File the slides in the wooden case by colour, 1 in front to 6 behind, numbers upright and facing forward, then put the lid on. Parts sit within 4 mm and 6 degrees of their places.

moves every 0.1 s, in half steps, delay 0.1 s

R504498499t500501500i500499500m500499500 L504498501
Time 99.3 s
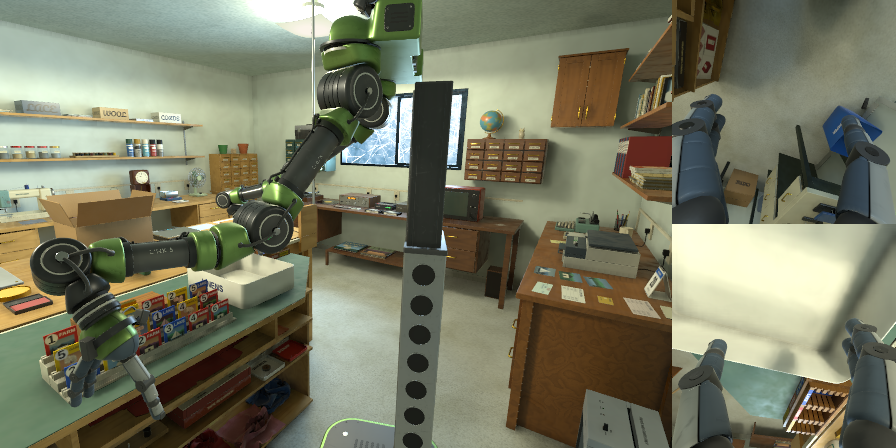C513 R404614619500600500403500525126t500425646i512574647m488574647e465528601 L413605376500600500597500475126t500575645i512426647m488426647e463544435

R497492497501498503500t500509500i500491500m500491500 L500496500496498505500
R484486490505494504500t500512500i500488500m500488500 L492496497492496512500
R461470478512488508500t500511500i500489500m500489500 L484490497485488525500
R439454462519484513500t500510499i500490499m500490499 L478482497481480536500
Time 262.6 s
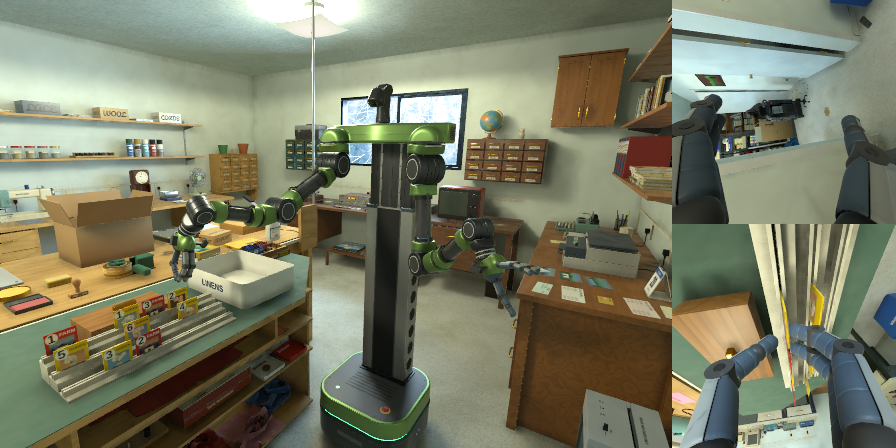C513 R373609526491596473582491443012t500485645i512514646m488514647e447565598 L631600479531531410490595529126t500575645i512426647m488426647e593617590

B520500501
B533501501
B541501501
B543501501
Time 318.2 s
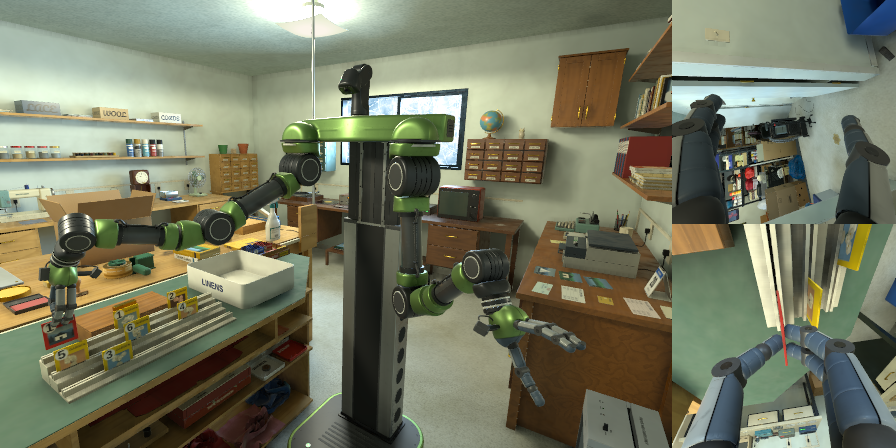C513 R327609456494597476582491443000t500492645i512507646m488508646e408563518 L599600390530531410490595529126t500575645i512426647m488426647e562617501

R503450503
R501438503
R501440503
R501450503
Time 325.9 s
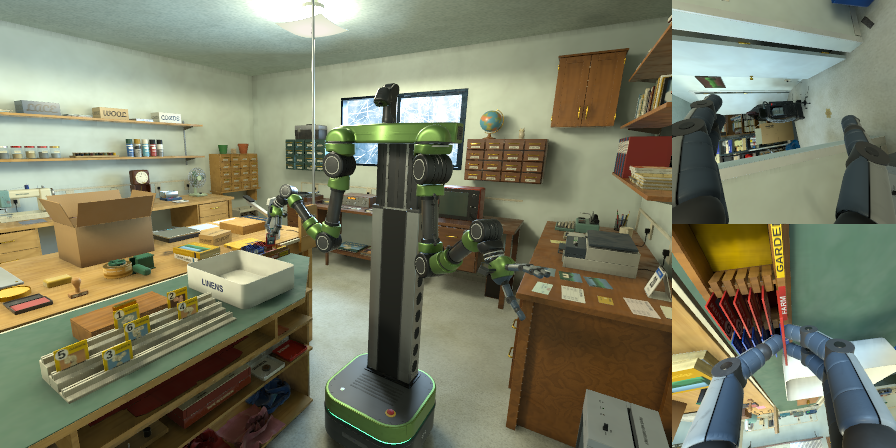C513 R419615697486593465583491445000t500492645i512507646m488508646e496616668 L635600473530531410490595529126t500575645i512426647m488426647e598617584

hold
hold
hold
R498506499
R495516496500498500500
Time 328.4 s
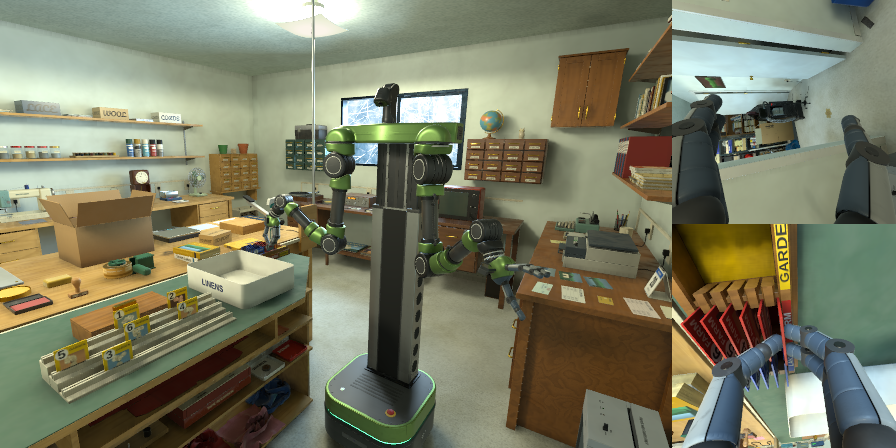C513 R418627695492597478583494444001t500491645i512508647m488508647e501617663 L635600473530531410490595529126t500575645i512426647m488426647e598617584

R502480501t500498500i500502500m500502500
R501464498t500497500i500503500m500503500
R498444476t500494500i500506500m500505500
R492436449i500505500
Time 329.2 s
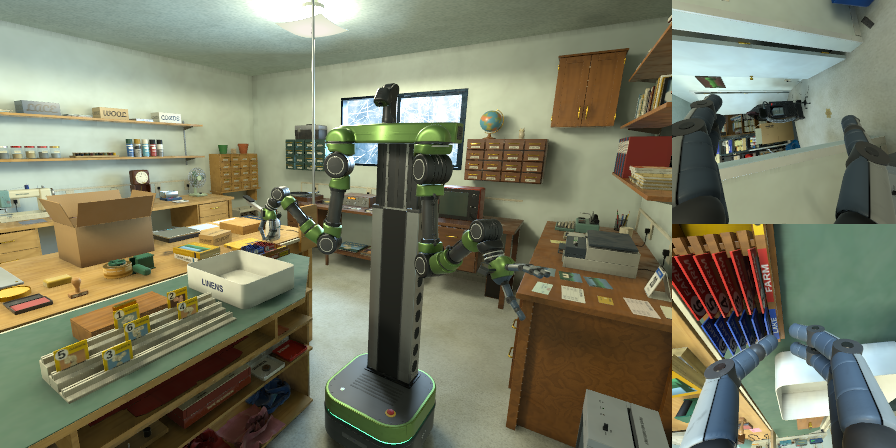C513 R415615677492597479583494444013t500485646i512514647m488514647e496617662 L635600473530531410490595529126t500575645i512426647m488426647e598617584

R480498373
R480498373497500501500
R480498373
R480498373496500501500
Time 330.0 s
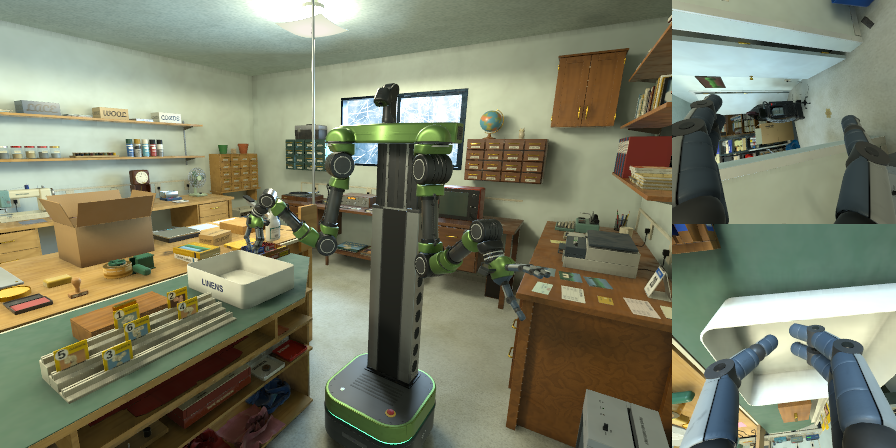C513 R408615632492597477583493444013t500485646i512514647m488514647e489615654 L635600473530531410490595529126t500575645i512426647m488426647e598617584

R480498373497502501500
R480498373
R479498375496500501500
R479498375
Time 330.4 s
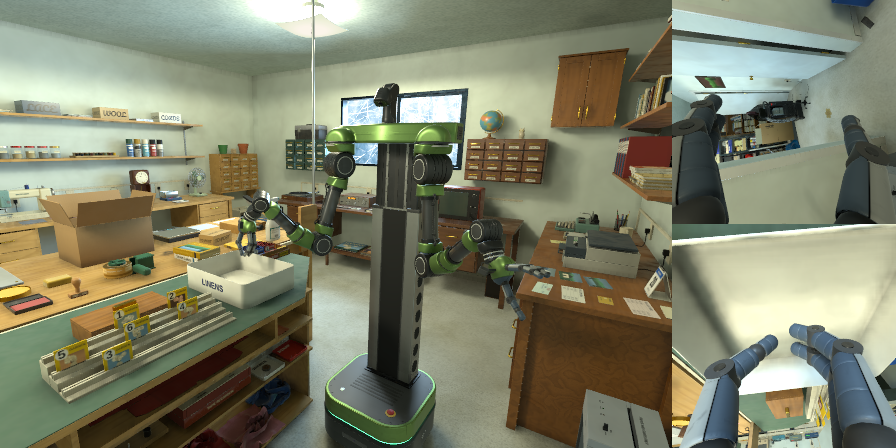C513 R404615609492597476582493443013t500485646i512514647m488514647e482613646 L635600473530531410490595529126t500575645i512426647m488426647e598617584

R479498375
R482498373
R482498373497502501500
R480498373
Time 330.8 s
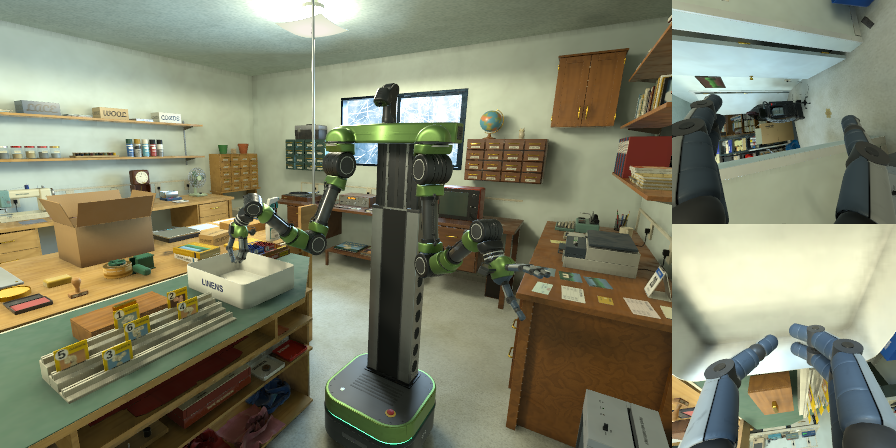C513 R401615587492597475582493444013t500485646i512514647m488514647e476608635 L635600473530531410490595529126t500575645i512426647m488426647e598617585

R479498375
R479496375497500501500
R479496375
R479496375
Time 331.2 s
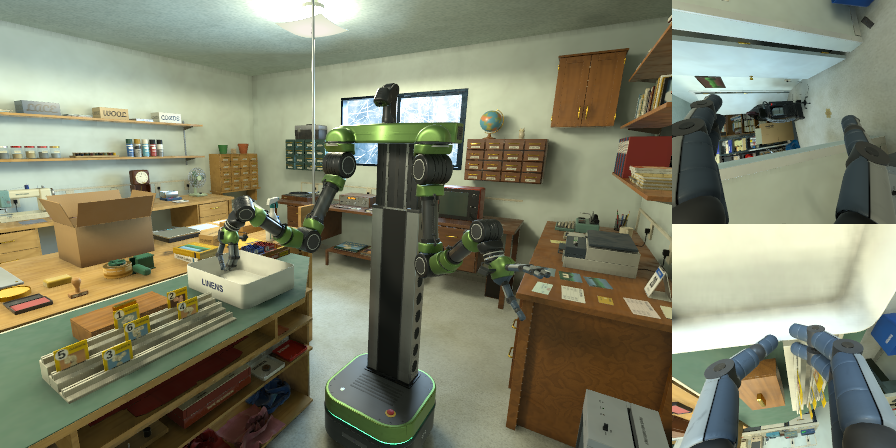C513 R397615564491596475582493443013t500485646i512514647m488514647e470601622 L635600473530531410490595529126t500575645i512426647m488426647e598617585

R479498375496500501500
R480498373
R480498373
R479496375
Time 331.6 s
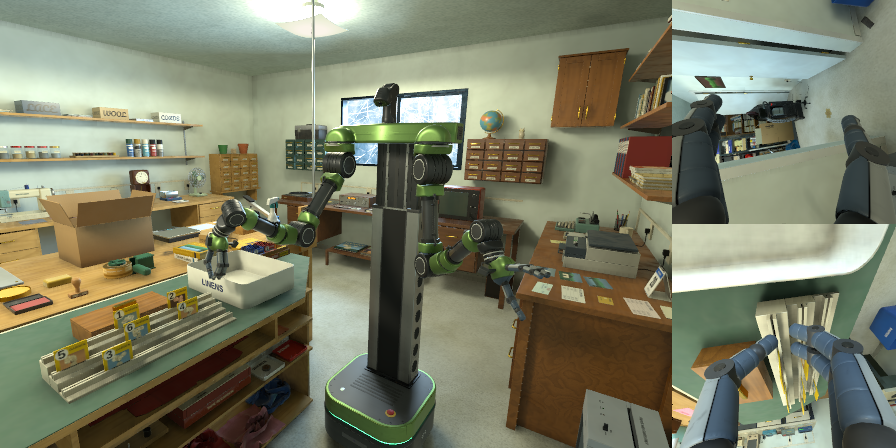C513 R393615542491596474582492443013t500485646i512514647m488514647e464590609 L635600473530531410490595529126t500575645i512426647m488426647e598617585

R480496377
R482496384
R485498408497502501500
R490498437
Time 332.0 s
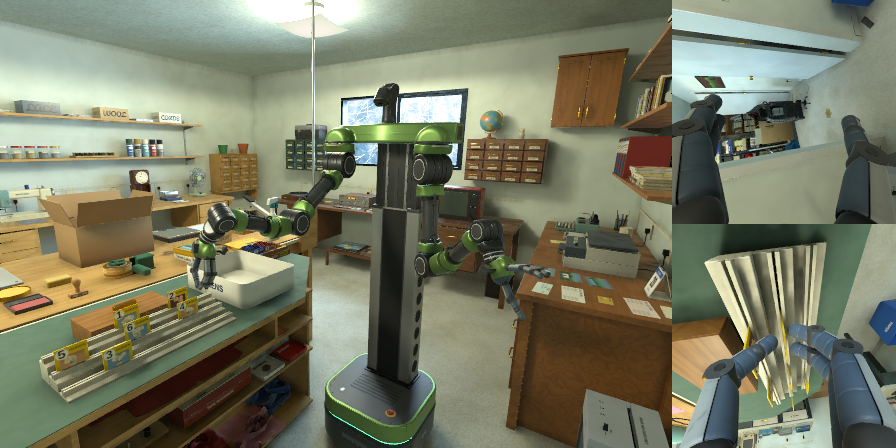C513 R390615521491596474582492443013t500485646i512514647m488514647e460573595 L635600473530531410490595529126t500575645i512426647m488426647e598617585

R494498468
hold
R500498500
hold
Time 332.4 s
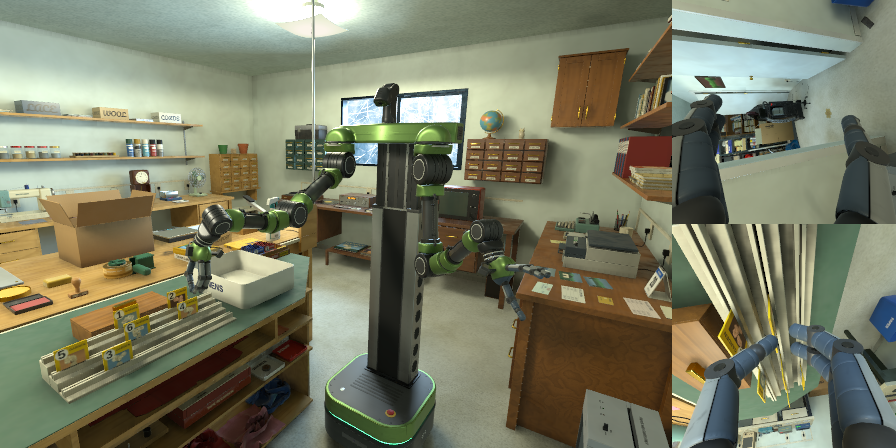C513 R389615517491596473582492443013t500485646i512514647m488514647e459568592 L635600473530531410490595529126t500575645i512426647m488426647e598617585

hold
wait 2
B506499500
B516499500
B528498501
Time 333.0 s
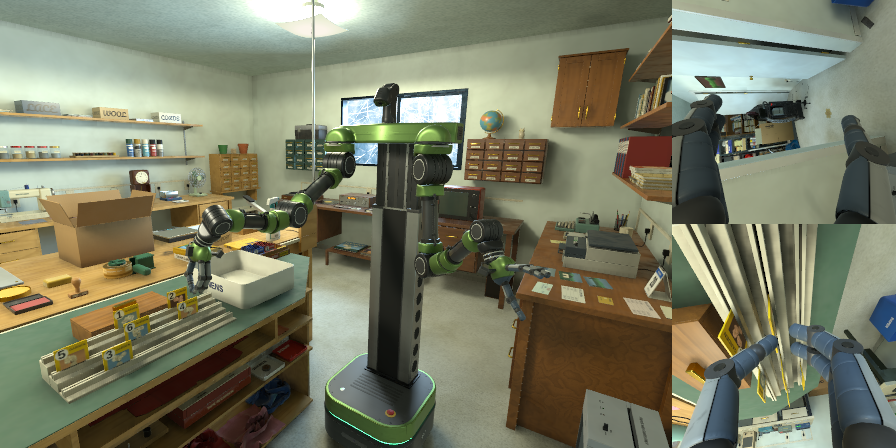C513 R389614516490596473582492443013t500485646i512514647m488514647e457568590 L635600473530531410490595529126t500575645i512426647m488426647e596617583

B538497501
B546496501
B551496500
B552496501
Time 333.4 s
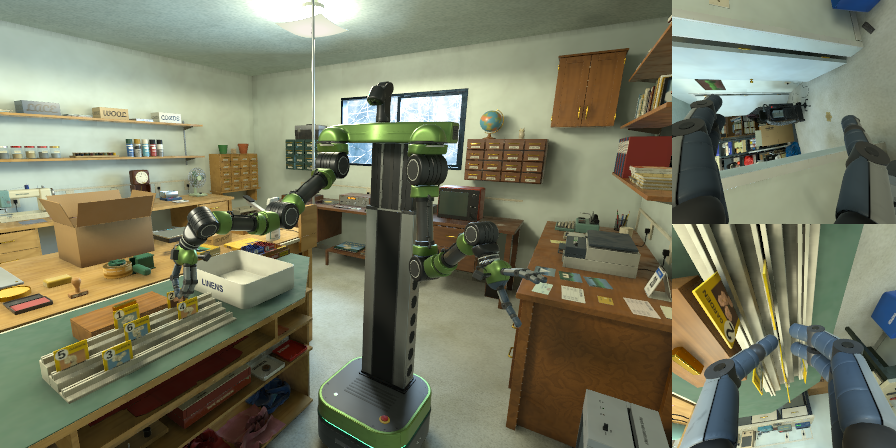C513 R376615500491596473582492443013t500485646i512514647m488514647e445567576 L621600457530531410490595529126t500575645i512426647m488426647e585617569

B549495501
B544496501
B537497500
B528498500
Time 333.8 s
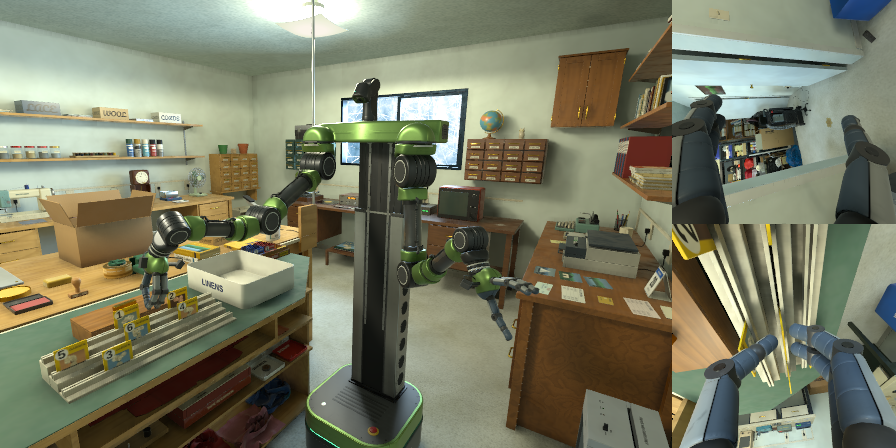C513 R364615487491596473582492443013t500485646i512514647m488514647e433568562 L610600445530531410490595529126t500575645i512426647m488426647e572617555

B516498500
hold
hold
hold
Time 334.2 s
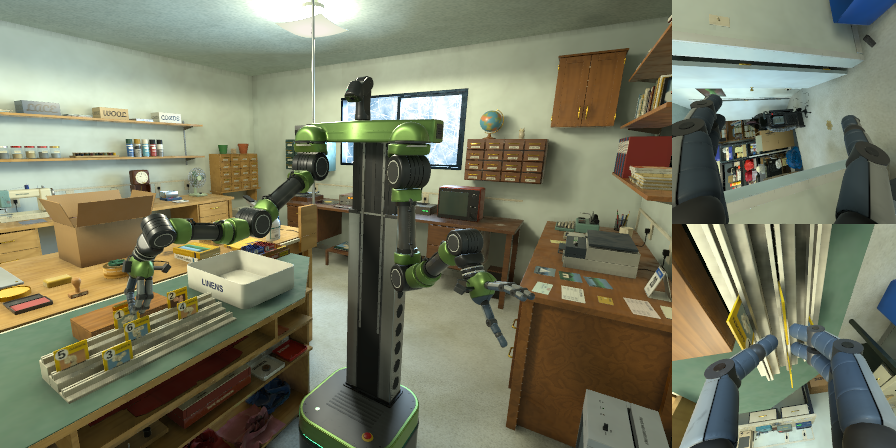C513 R361615483491596473582492443013t500485646i512514647m488514647e430569559 L607600441530531410490595529126t500575645i512426647m488426647e569617552

hold
hold
hold
hold
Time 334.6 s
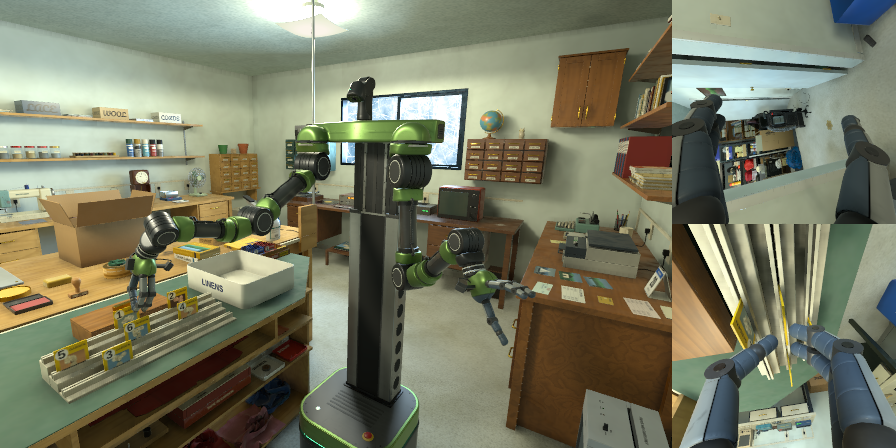C513 R361615483491596473582492443013t500485646i512514647m488514647e430568559 L607600441530531410490595529126t500575645i512426647m488426647e569617552

hold
hold
hold
hold
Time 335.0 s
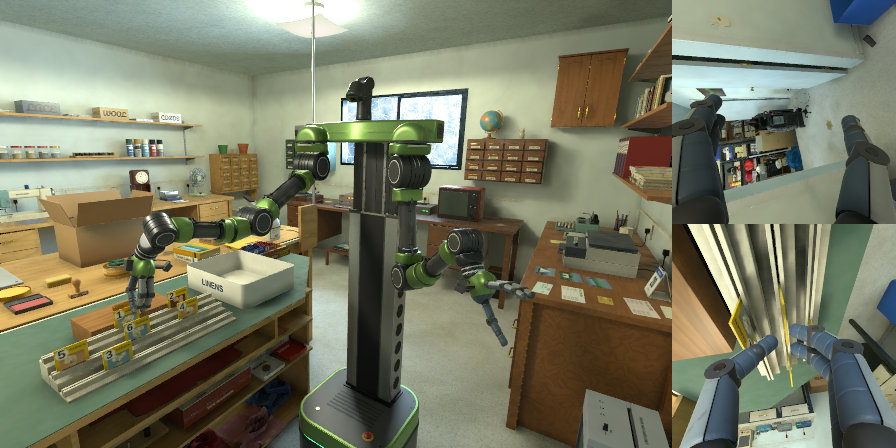C513 R361615483491596473582492443013t500485646i512514647m488514647e430568559 L607600441530531410490595529126t500575645i512426647m488426647e569617552

hold
R499510496
R501522490
R501536490
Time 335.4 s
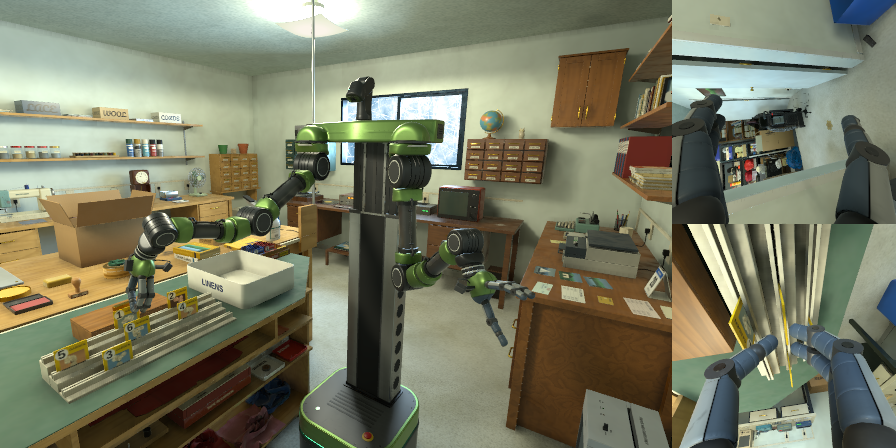C513 R361616483491596473582492443013t500485646i512514647m488514647e430567558 L607600441530531410490595529126t500575645i512426647m488426647e569617552

R502542494t500504500i500496500m500496500
R500538500t500505500i500495500m500495500
R501528503t500505500i500495500m500495500
R501514504t500505500i500495500m500495500
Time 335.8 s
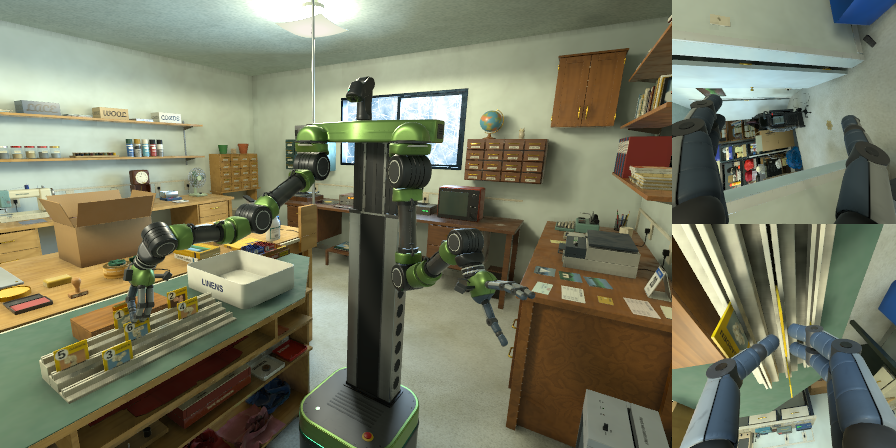C513 R361623481491596473582492443006t500488646i512511647m488511647e430565558 L607600441530531410490595529126t500575645i512426647m488426647e569617552

Rt500505500i500495500m500495500
Rt500505500i500495500m500495500
Rt500503499i500498499m500498499
Rt500506496i500496497m500495497
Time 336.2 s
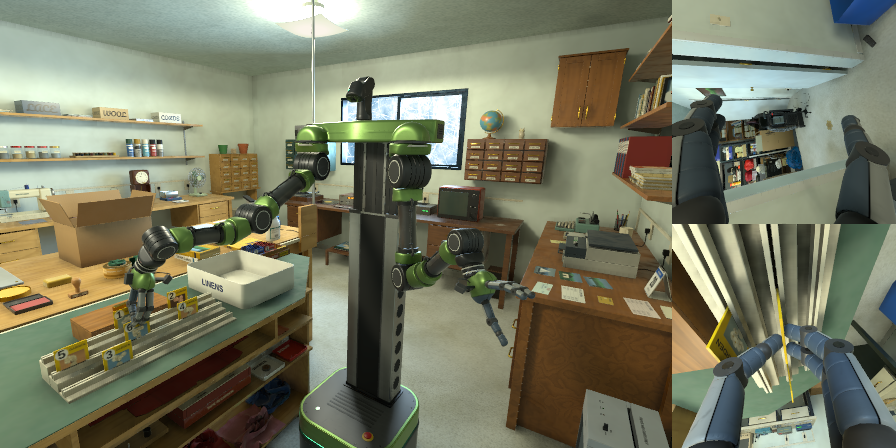C513 R361624481491596473582492443000t500491646i512508647m488508648e430566558 L607600441530531410490595529126t500575645i512426647m488426647e569617552

Rt500509495i500493496m500493496
Rt500509495
Rt500509496m500492497
hold
Ri500493497
R501496503
R501492503
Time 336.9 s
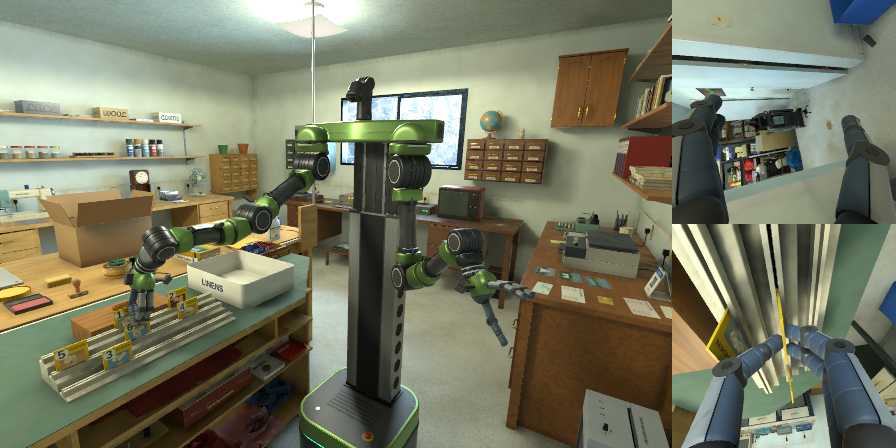C513 R361624481491596473582492443000t500492645i512508646m488508647e430566558 L607600441530531410490595529126t500575645i512426647m488426647e569617552

R501486503
R501482503
R501480504
R501476504
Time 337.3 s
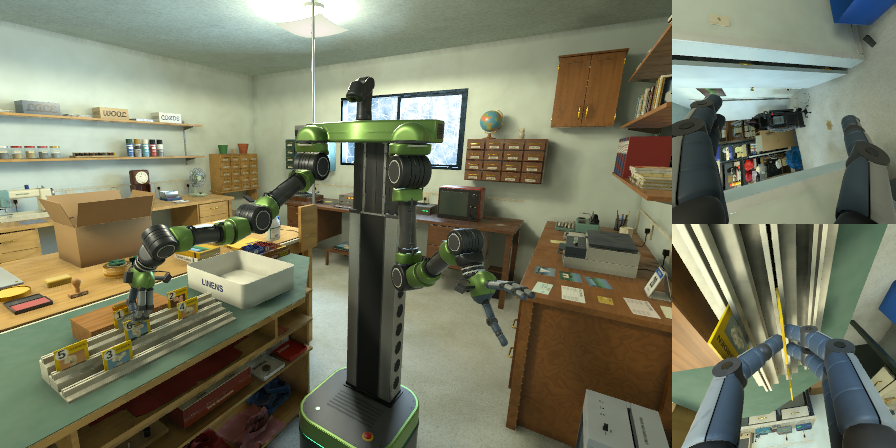C513 R361622481491596473582492443000t500492645i512507646m488508647e430566558 L607600441530531410490595529126t500575645i512426647m488426647e569617552

R501472504
R501472503
R501478503
hold
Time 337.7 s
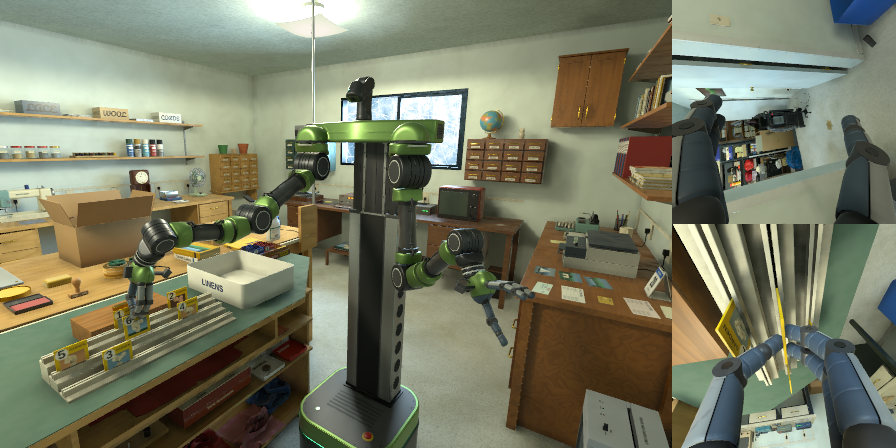C513 R361618481491596473582492443000t500492645i512508646m488508647e430566558 L607600441530531410490595529126t500575645i512426647m488426647e569617552

hold
hold
R501486504
R501474504
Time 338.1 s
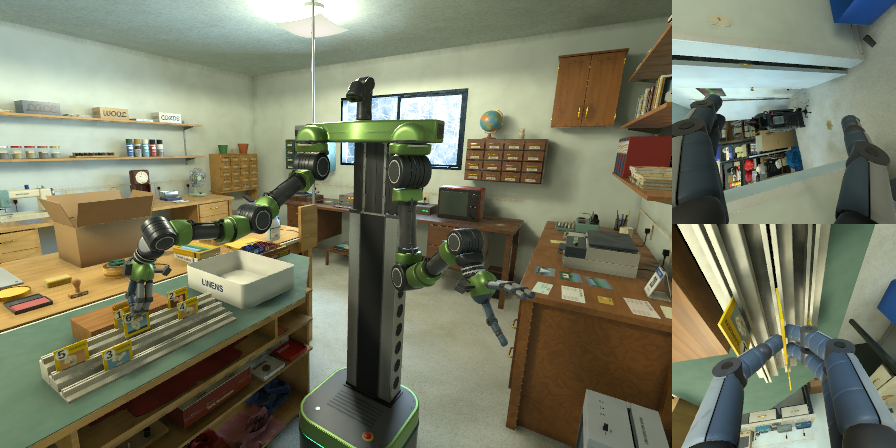C513 R361617481491596473582492443000t500492645i512508646m488508647e430565558 L607600441530531410490595529126t500575645i512426647m488426647e569617552

R501460503
R501450504
R499424510
R492404523
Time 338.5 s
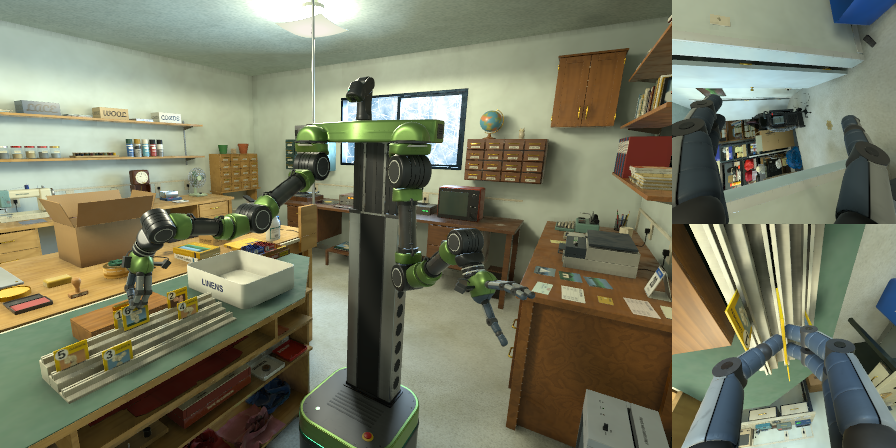C513 R361609481491596473582492443000t500492645i512508646m488508647e429565557 L607600441530531410490595529126t500575645i512426647m488426647e569617552

R480410554
R466436588498498499500
R455468616497498501500
R449486626
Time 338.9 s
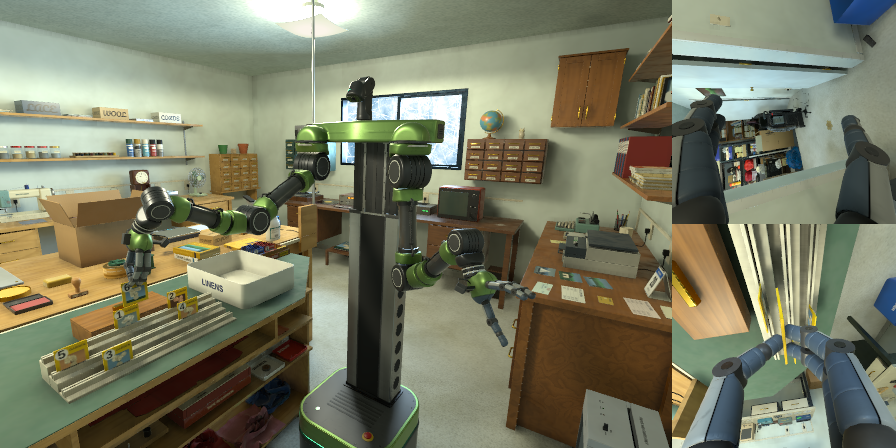C513 R356596493491595472582491444000t500492645i512508646m488508647e426570563 L607600441530531410490595529126t500575645i512426647m488426647e569617552

R448494628497500501500
R449496626
R451496627497500501500
R451498627497500501500
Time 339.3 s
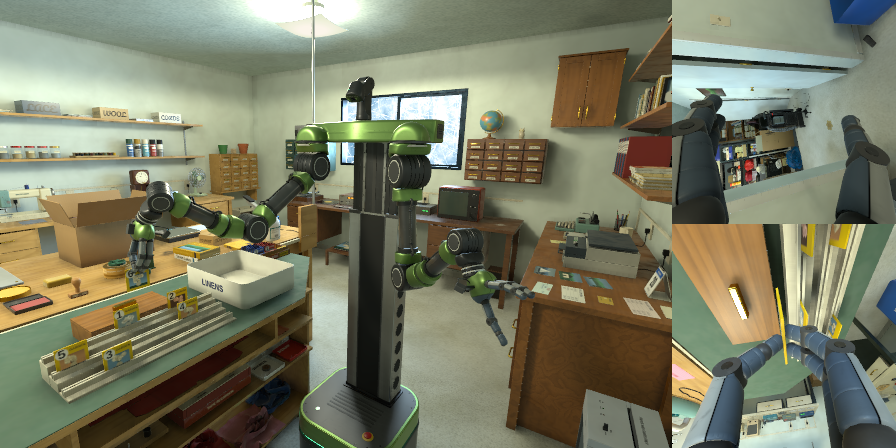C513 R346595515490595470582491444000t500492645i512508646m488508647e423579575 L607600441530531410490595529126t500575645i512426647m488426647e569617552

R451498627497500503500
R451498627
R453498628
R455496628497500501500
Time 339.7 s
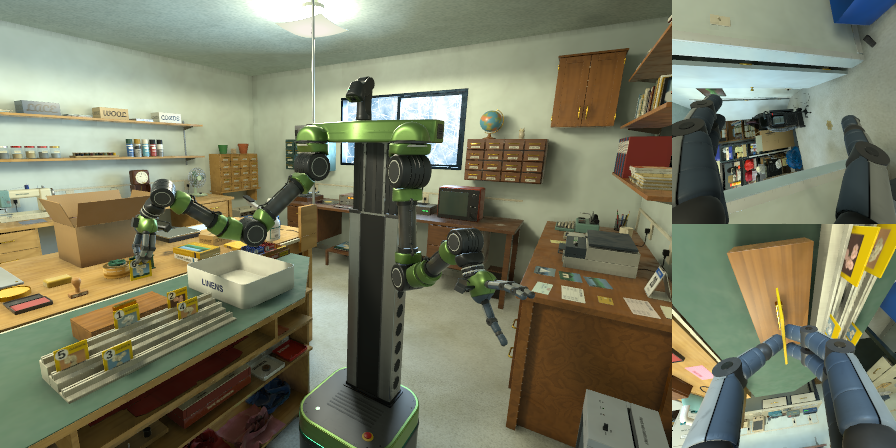C513 R337595537489594469582491444000t500492645i512508646m488508647e419585587 L607600441530531410490595529126t500575645i512426647m488426647e569617552

R460498630497500501500
R466496632497500503500
R473496635
R480496635497500503500
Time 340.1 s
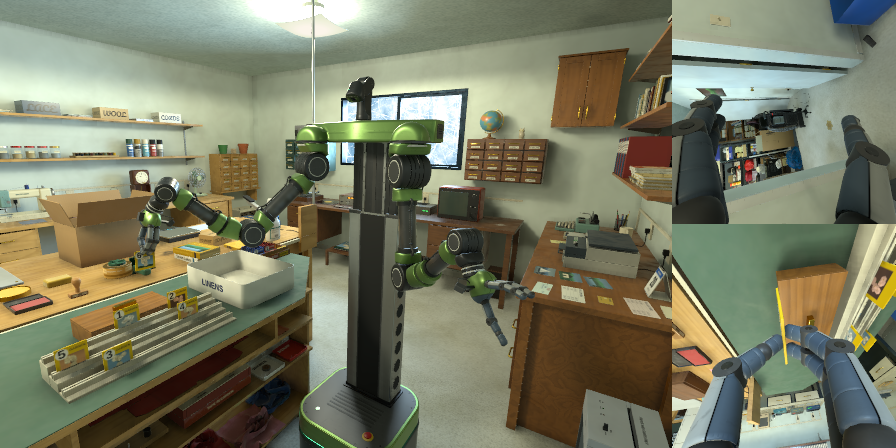C513 R330595560488594467583491444000t500492645i512508646m488508647e417589599 L606600441530531410490595529126t500575645i512426647m488426647e569617552

R488496635
R494496635497500503500
R505496635
R514496634
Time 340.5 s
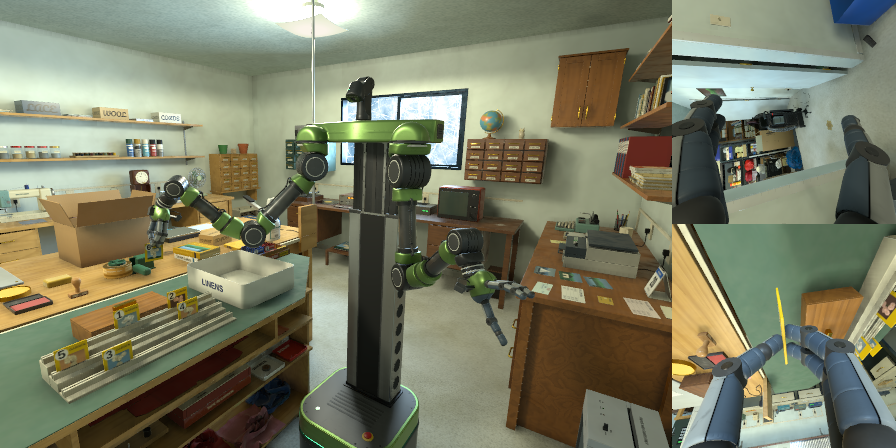C513 R328595583486593465583491445000t500492645i512508646m488508647e417593611 L606600441530531410490595529126t500575645i512426647m488426647e569617552

R525498633497500501500
R534496632
R543498629
R551496625499500502500
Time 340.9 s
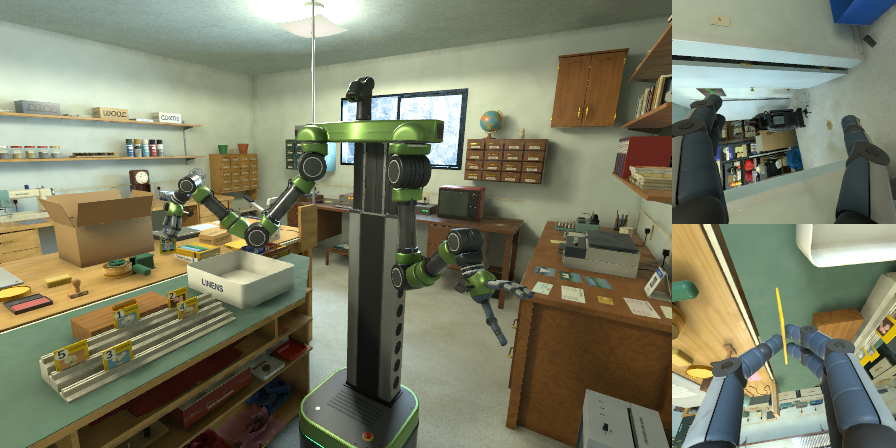C513 R333594606486592464583491445000t500492645i512508646m488508647e420598622 L606600441530531410490595529126t500575645i512426647m488426647e569617552

R560498622
R570498619t500508497m500491496
R575496614497500501500
R581496610
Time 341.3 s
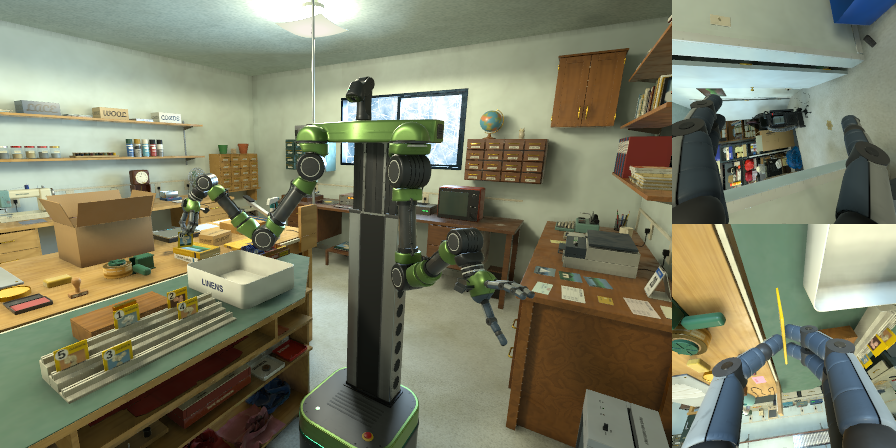C513 R344594627485592464583492445000t500492645i512507646m488507646e427603632 L606600441530531410490595529126t500575645i512426647m488426647e569617552

R584496609
R584498607
R584498607498500499500
R584498607
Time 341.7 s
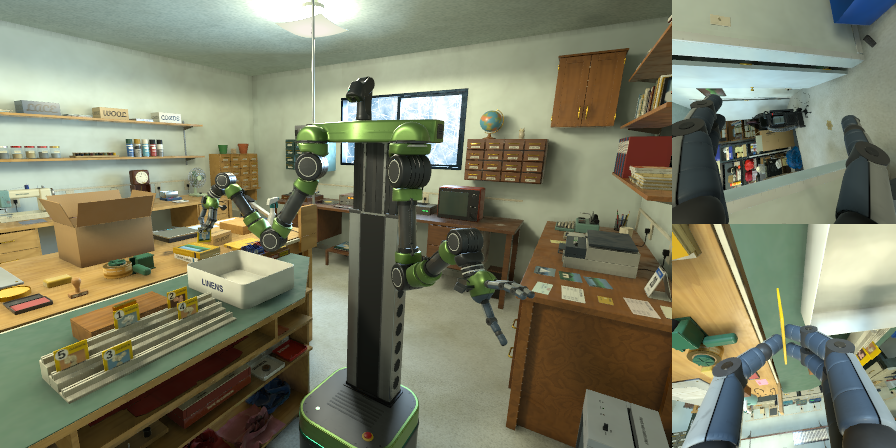C513 R358594645484591462583491445000t500492645i512507646m488507646e435606640 L606600441530531410490595529126t500575645i512426647m488426647e569617552

R584496607497500501500
R584502607
R577520598
R565540583
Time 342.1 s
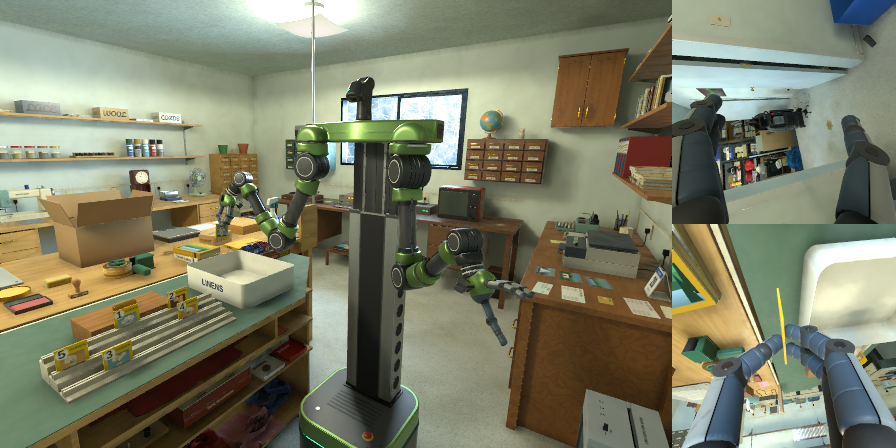C513 R372595664484591461583492445000t500492645i512507646m488507646e443608647 L606600441530531410490595529126t500575645i512426647m488426647e569617552

R543552553500500500500
R523550527
R508534507
hold
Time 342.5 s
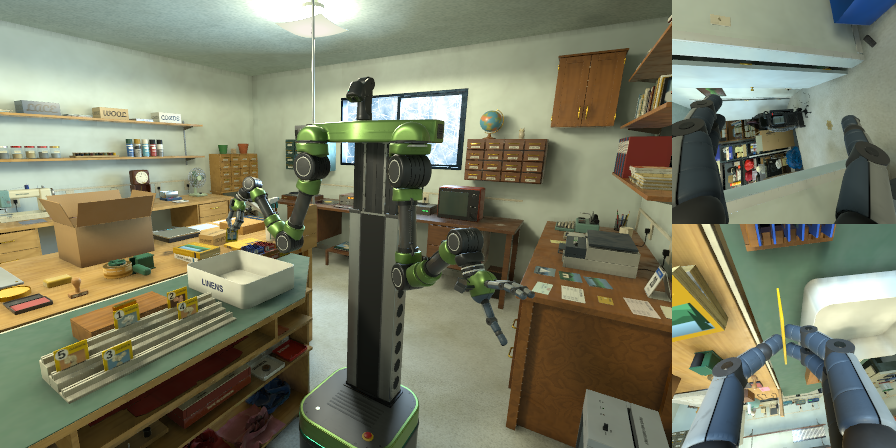C513 R377603671484591461583491445000t500492645i512507646m488507646e451611646 L607600441530531410490595529126t500575645i512426647m488426647e569617552

hold
hold
hold
B497500500
B488499500
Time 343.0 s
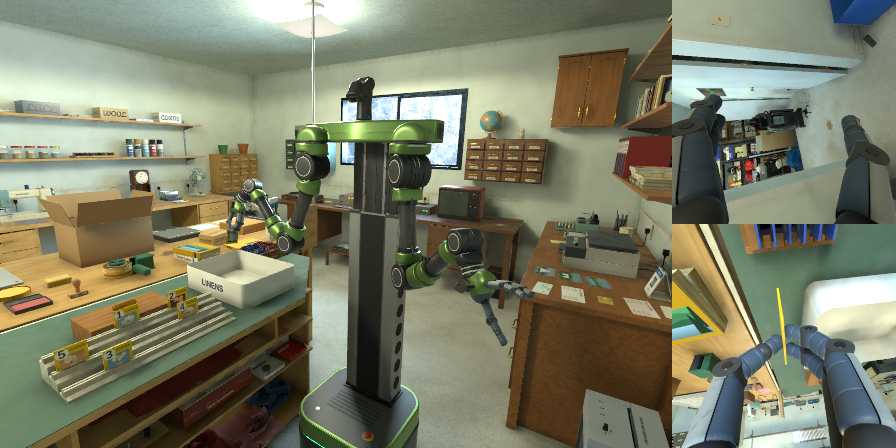C513 R377604671484591462583491445000t500492645i512507646m488507646e451611646 L607600441530531410490595529126t500575645i512426647m488426647e569617552

B475498500
B462498500
B450497499
B442496499
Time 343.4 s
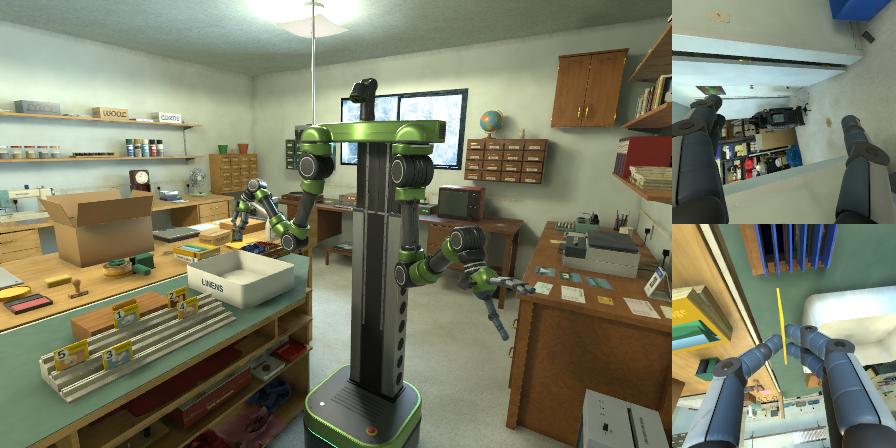C513 R385604683484591462583491445000t500492645i512507646m488507646e459611659 L614600453530531410490595529126t500575645i512426647m488426647e577617564

B437496499
B435496500
B436496499
B440496499
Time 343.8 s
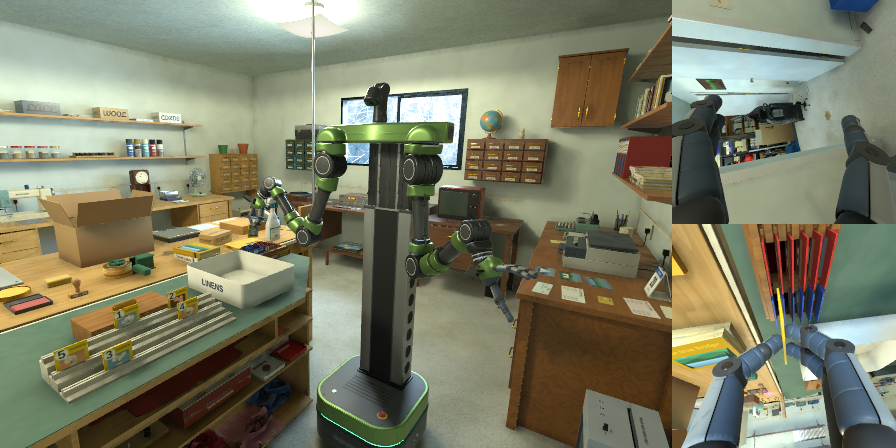C513 R400604706484591461583491445000t500492645i512507646m488507646e474611681 L629600476530531410490595529126t500575645i512426647m488426647e592617587

B446497499
B455497500
B467498500
R497500495500500500500 B480499500
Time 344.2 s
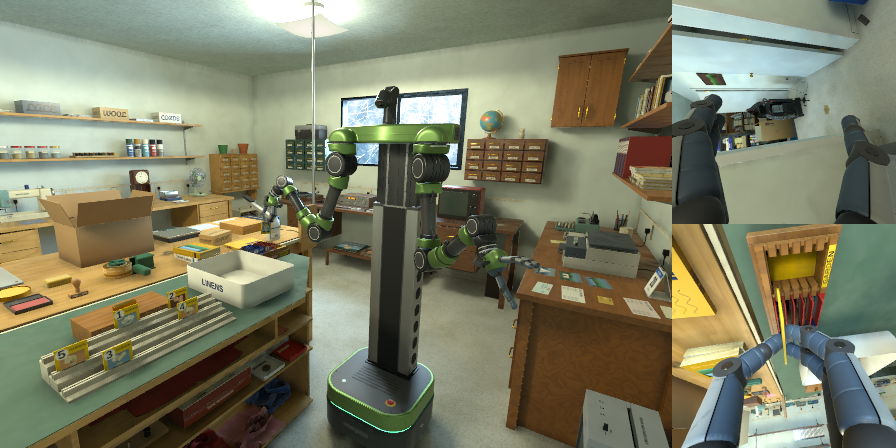C513 R411603723483591461583491444000t500492645i512507646m488507646e484611698 L640599493530530409490595529126t500575645i512426647m488426647e602617603

hold
hold
hold
hold
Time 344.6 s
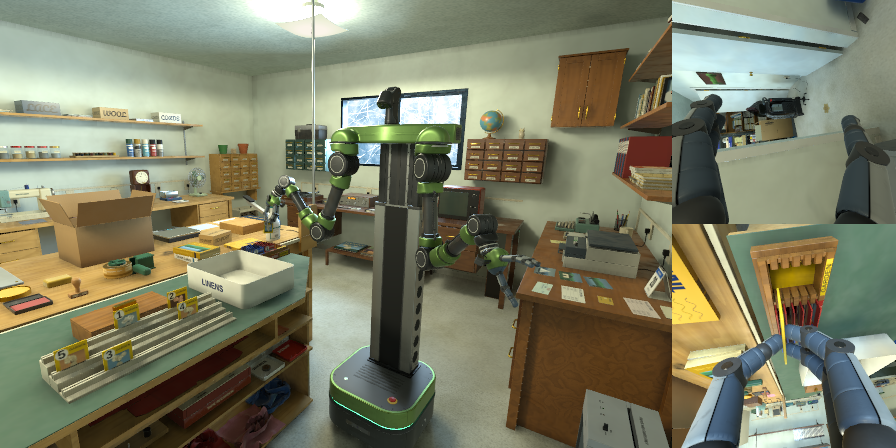C513 R411604723483591461583491445000t500492645i512507646m488507646e485611699 L640600493530531410491595529126t500575645i512426647m488426647e603617604

hold
hold
hold
hold
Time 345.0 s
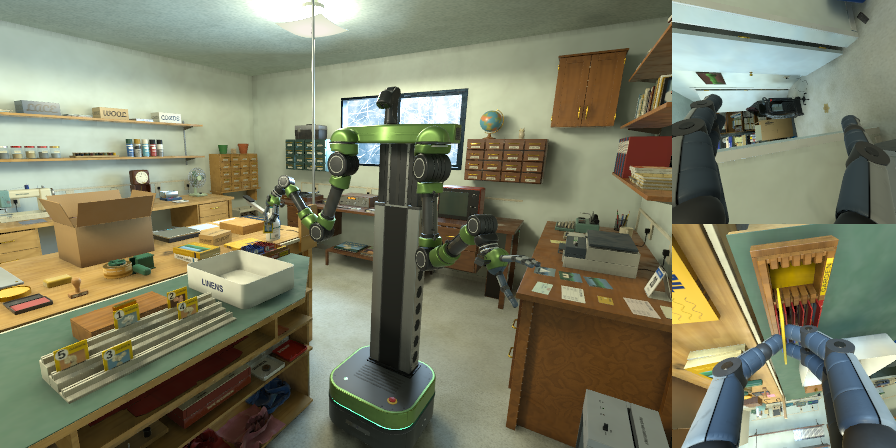C513 R412604724483591461583491444000t500492645i512507646m488507646e486611699 L640600494530531410490595529126t500575645i512426647m488426647e603617604

hold
R499510502500498500500
R500522506502496501500
R499542510502496501500
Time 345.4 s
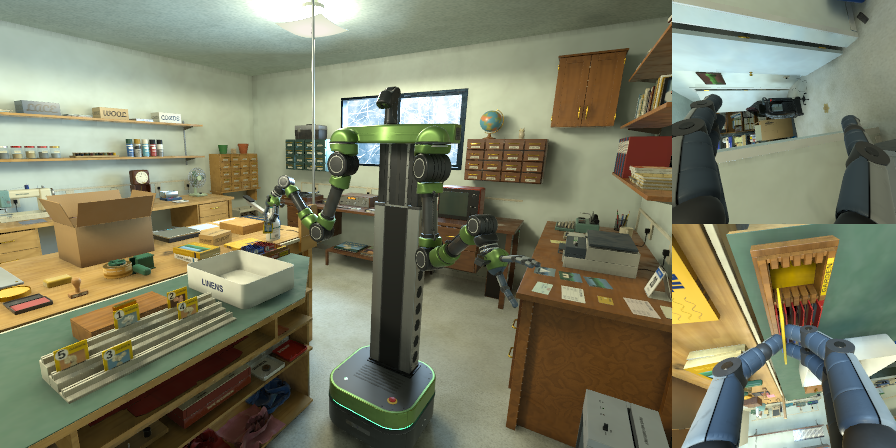C513 R411605724484591461583492445000t500492645i512507646m488507646e486611699 L640600493530531410490595529126t500575645i512426647m488426647e603617604

R499556510504494501500
R497554508
R499542504
R501524503
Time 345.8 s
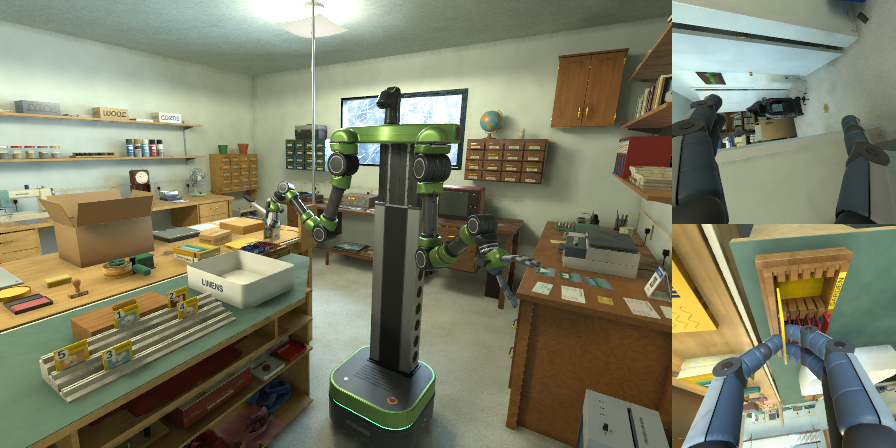C513 R411614726485591462585493447000t500492645i512507646m488507646e490613696 L640600493530531410490595529126t500575645i512426647m488426647e603617604

R502514501
hold
hold
hold
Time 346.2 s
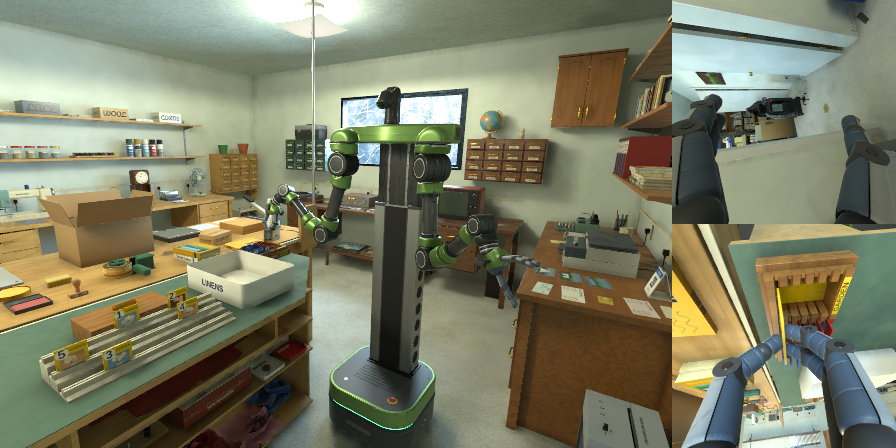C513 R411616726484591462585493447000t500492645i512507646m488507646e491613695 L640600493530531410490595529126t500575645i512426647m488426647e603617604

R501506498499502502500
R501514498501502504500
R501520498
R502520501
R505518504
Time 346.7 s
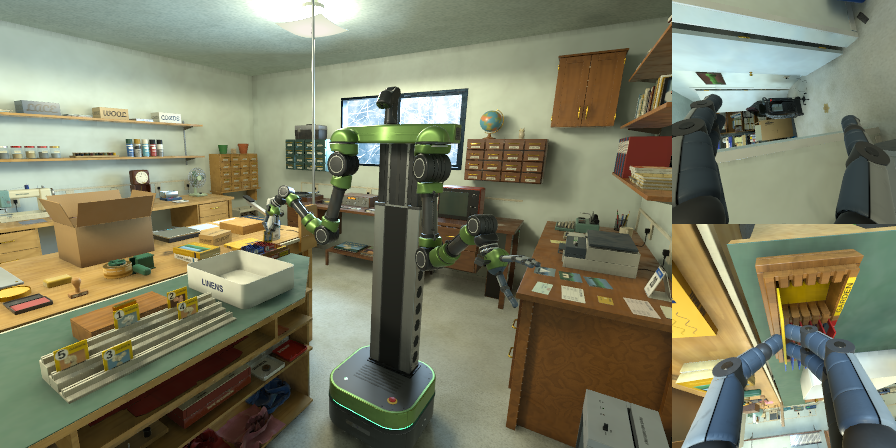C513 R411619725482591463584494447000t500492645i512507646m488507646e493614694 L640600493530531410490595529126t500575645i512426647m488426647e603617604

R506514506
R504510506503500499500
R501510503505500497500
R499516497508500494500
